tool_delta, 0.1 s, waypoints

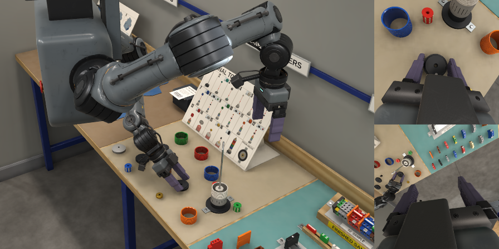R 221 672 1017, 0 100 0, 27 0 -96, 94. L 13 1137 1330, 64 73 -24, -35 0 -94, 55. Base. Camera 1160, 2 55 83, 100 -3 0

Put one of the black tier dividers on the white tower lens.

R500500500 L500499500501500499495 B500500500
